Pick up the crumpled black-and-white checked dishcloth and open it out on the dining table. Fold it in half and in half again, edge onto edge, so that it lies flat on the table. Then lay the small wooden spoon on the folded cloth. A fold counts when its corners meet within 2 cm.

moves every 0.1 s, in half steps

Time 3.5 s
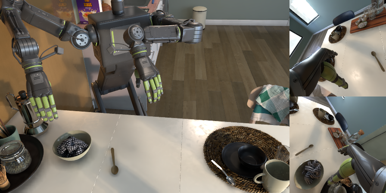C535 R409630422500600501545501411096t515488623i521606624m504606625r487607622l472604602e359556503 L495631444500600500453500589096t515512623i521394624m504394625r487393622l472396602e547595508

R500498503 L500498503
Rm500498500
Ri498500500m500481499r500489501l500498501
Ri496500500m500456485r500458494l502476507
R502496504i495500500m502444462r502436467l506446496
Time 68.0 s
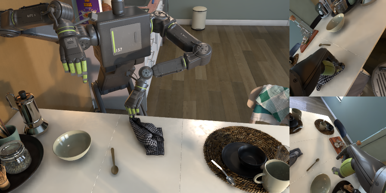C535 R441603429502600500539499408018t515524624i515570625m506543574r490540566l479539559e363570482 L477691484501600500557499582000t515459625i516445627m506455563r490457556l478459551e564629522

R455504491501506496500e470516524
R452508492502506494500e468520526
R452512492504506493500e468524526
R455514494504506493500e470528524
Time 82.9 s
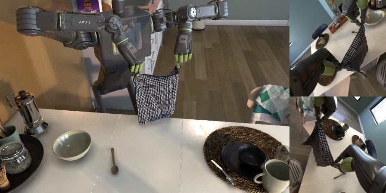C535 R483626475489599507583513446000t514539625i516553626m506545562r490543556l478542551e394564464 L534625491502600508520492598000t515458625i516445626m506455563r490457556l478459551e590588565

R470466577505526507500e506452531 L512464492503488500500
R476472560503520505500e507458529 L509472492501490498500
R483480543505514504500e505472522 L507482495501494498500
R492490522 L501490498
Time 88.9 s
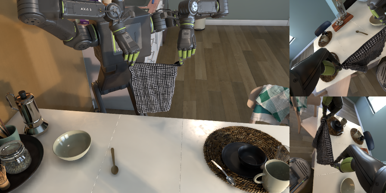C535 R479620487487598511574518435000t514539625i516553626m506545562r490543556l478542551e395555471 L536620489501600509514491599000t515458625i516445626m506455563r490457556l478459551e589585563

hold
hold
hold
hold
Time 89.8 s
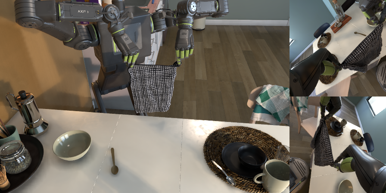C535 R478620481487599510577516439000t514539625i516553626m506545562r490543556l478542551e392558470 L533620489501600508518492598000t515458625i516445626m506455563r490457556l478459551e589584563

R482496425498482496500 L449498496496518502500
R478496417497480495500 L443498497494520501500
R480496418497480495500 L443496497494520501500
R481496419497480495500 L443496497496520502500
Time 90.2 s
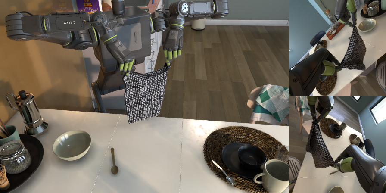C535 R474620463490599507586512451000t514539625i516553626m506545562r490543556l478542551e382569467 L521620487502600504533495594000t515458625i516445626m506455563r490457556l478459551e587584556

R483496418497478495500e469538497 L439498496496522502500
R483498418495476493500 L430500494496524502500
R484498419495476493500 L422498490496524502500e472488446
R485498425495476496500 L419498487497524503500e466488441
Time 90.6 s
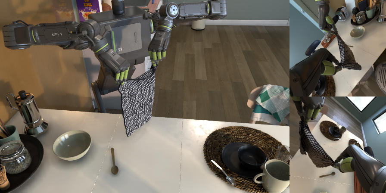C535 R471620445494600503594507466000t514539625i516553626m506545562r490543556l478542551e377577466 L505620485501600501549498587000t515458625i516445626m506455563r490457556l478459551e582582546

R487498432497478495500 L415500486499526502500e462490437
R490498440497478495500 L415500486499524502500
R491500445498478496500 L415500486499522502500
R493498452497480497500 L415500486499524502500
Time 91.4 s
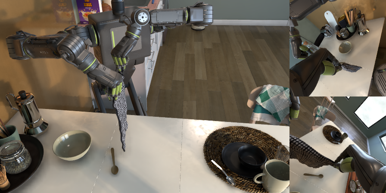C535 R467621422500600500600500495000t514539625i516553626m506545562r490543556l478542551e381585461 L469621477500600501575499566000t515458625i516445626m506455563r490457556l478459551e560580519

R498498477498490499500 L457498495500512500500e465496476
L482498500499506502500
L496498505
R502496504 L502498504
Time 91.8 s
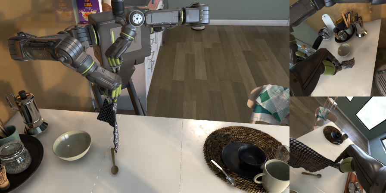C535 R467621419500600500600500498000t514539625i516553626m506545562r490543556l478542551e382585460 L465621476500600500578499563000t515458625i516445626m506455563r490457556l478459551e555579516

R500496503500500500500
hold
hold
hold
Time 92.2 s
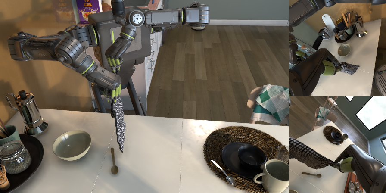C535 R467621419500600500600500498000t514539625i516553626m506545562r490543556l478542551e382585460 L465621476500600500578500563000t515458625i516445626m506455563r490457556l478459551e555580516

hold
hold
hold
hold
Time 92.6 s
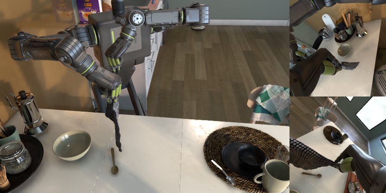C535 R467621419500600500600500498000t514539625i516553626m506545562r490543556l478542551e382585460 L465621476500600500578500563000t515458625i516445626m506455563r490457556l478459551e555580516

hold
hold
hold
hold
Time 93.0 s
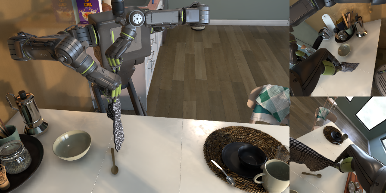C535 R467621419500600500600500498000t514539625i516553626m506545562r490543556l478542551e382585460 L465621476500600500578500563000t515458625i516445626m506455563r490457556l478459551e555580516

hold
hold
hold
hold
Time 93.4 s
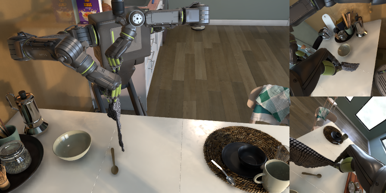C535 R467621419500600500600500498000t514539625i516553626m506545562r490543556l478542551e382585460 L465621476500600500578500563000t515458625i516445626m506455563r490457556l478459551e555580516

hold
hold
hold
hold
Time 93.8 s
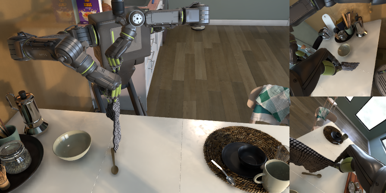C535 R467621419500600500600500498000t514539625i516553626m506545562r490543556l478542551e382585460 L465621476500600500578500563000t515458625i516445626m506455563r490457556l478459551e555580516

hold
hold
hold
hold
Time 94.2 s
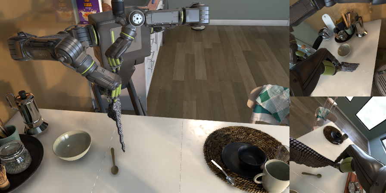C535 R467621419500600500600500498000t514539625i516553626m506545562r490543556l478542551e382585460 L465621476500600500578500563000t515458625i516445626m506455563r490457556l478459551e555580516

hold
hold
hold
hold
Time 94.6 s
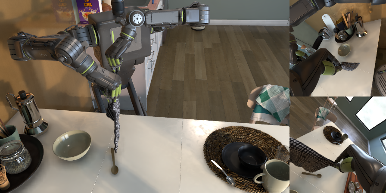C535 R467621419500600500600500498000t514539625i516553626m506545562r490543556l478542551e382585460 L465621476500600500578500563000t515458625i516445626m506455563r490457556l478459551e555580516

hold
hold
hold
hold
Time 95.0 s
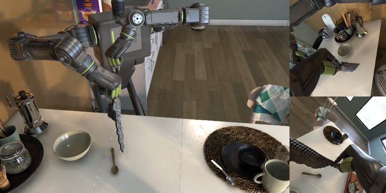C535 R467621419500600500600500498000t514539625i516553626m506545562r490543556l478542551e382585460 L465621476500600500578500563000t515458625i516445626m506455563r490457556l478459551e555580516

hold
hold
hold
hold
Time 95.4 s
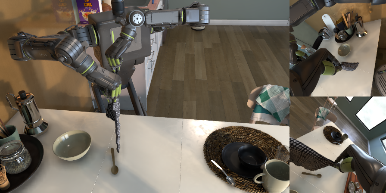C535 R467621419500600500600500498000t514539625i516553626m506545562r490543556l478542551e382585460 L465621476500600500578500563000t515458625i516445626m506455563r490457556l478459551e555580516

hold
hold
hold
hold
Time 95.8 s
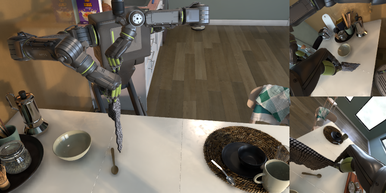C535 R467621419500600500600500498000t514539625i516553626m506545562r490543556l478542551e382585460 L465621476500600500578500563000t515458625i516445626m506455563r490457556l478459551e555580516

hold
hold
hold
hold
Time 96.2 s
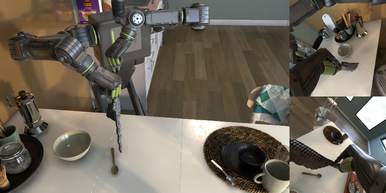C535 R467621419500600500600500498000t514539625i516553626m506545562r490543556l478542551e382585460 L465621476500600500578500563000t515458625i516445626m506455563r490457556l478459551e555580516

hold
hold
hold
hold
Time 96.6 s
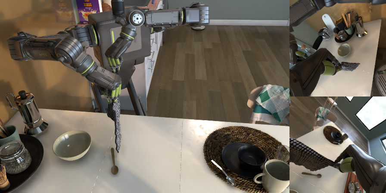C535 R467621419500600500600500498000t514539625i516553626m506545562r490543556l478542551e382585460 L465621476500600500578500563000t515458625i516445626m506455563r490457556l478459551e555580516

hold
hold
hold
hold
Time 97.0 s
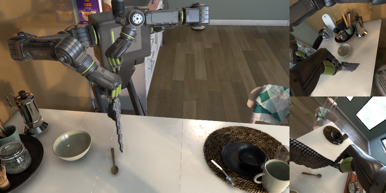C535 R467621419500600500600500498000t514539625i516553626m506545562r490543556l478542551e382585460 L465621476500600500578500563000t515458625i516445626m506455563r490457556l478459551e555580516

hold
hold
hold
hold
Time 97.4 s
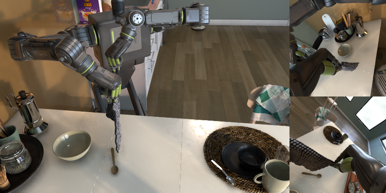C535 R467621419500600500600500498000t514539625i516553626m506545562r490543556l478542551e382585460 L465621476500600500578500563000t515458625i516445626m506455563r490457556l478459551e555580516

hold
hold
hold
hold
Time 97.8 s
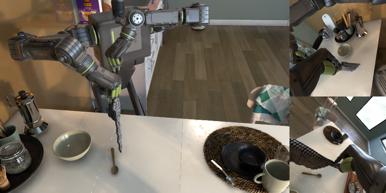C535 R467621419500600500600500498000t514539625i516553626m506545562r490543556l478542551e382585460 L465621476500600500578500563000t515458625i516445626m506455563r490457556l478459551e555580516

hold
hold
hold
hold
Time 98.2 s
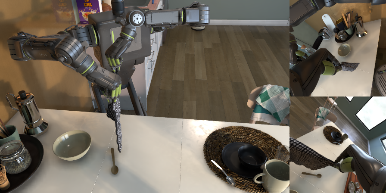C535 R467621419500600500600500498000t514539625i516553626m506545562r490543556l478542551e382585460 L465621476500600500578500563000t515458625i516445626m506455563r490457556l478459551e555580516

hold
hold
hold
R519506503 L517508504500494500500
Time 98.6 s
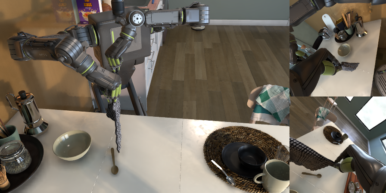C535 R467621419500600500600500498000t514539625i516553626m506545562r490543556l478542551e382585460 L465621476500600500577500563000t515458625i516445626m506455563r490457556l478459551e555580516

R536518504500500497500e520498491 L536518504500488500500
R556532505500502497500 L559530505500482500500
R571540505499504494500 L573540506500478500500
R579548506499504494500 L577548507500474500500
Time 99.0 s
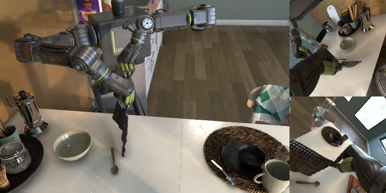C535 R480629420503600500600497496000t514539625i516553626m506545562r490543556l478542551e389586457 L478629477500600501567500574000t515458625i516445626m506455563r490457556l478459551e564582522

R576552506498506493500 L576554506500472500500
R570556506499506492500e538516485 L571558505500470500500
R566560505498506490500 L569560505500468500500
R564564504498508490500 L566564505498468499500
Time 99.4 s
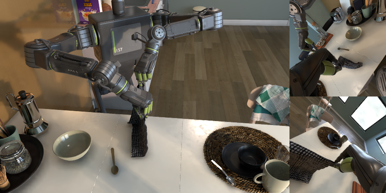C535 R495642420508600499599491492000t514539625i516553626m506545562r490543556l478542551e398590453 L494642477500600500548500588000t515458625i516445626m506455563r490457556l478459551e574589530

R563570506499510492500 L564568504498468499500
R561568504499510492500 L563568503500466500500
R561568504498510490500e550524490 L564568504500466500500
R561568504496508492500 L563568506500466500500
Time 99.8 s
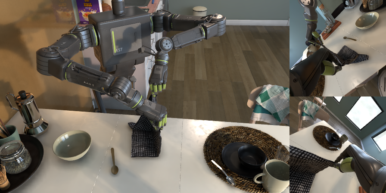C535 R509658421514599498598485485000t514539625i516553626m506545562r490543556l478542551e408596450 L507657478499600500525500597000t515458625i516445626m506455563r490457556l478459551e580598536

R560568506496508492500 L561568504501466498500
R560570506498510490500 L561570504500468497500i508540476
R560570503498510490500 L560568503498468499500
R560568503498510490500e567534501 L561568504500466500500
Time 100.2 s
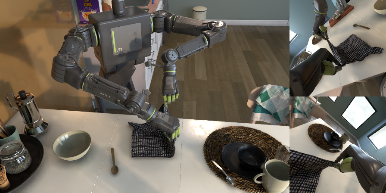C535 R523673421520598495595479478000t514539625i516553626m506545562r490543556l478542551e420603449 L521673478500600501501499600000t515458625i516445626m506455563r490457556l478459551e584608543

R560568506498510490500e569534508 L563568503500466500500e508540525
R559566505496508492500e571540512 L560566503498466499500e506534521
R557562503498508493500 L557562503498466499500
R551558504498508493500 L551558504500466500500
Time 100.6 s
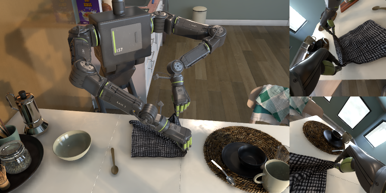C535 R536688422525596493593474473000t514539625i516553626m506545562r490543556l478542551e435612452 L534688479500600501475499597000t515458625i516445626m506455563r490457556l478459551e586616548

R546548504498508493500 L550548503500464500500
R540538502498506493500 L543538502498466499500
R534528503498504496500 L534528503498470499500
R523520501 L524520502501476498500
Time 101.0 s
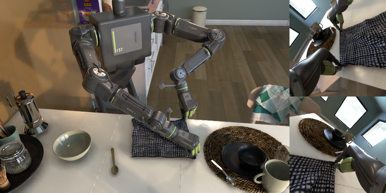C535 R545696422528595491591470470000t514539625i516553626m506545562r490543556l478542551e445622457 L543696480500600500453500588000t515458625i516445626m506455563r490457556l478459551e586622550

R514512502497502497500 L514512502501484498500
R504506501 L504504501500492500500
L500500500
hold
hold
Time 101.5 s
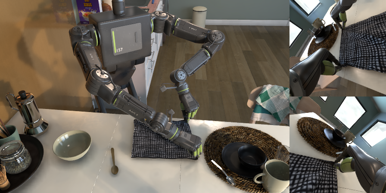C535 R546697422529595489590469470000t514539625i516553626m506545562r490543556l478542551e447625458 L545697479500600500448499586000t515458625i516445626m506455563r490457556l478459551e585623550

hold
hold
L497498500
R495496503 L496498499
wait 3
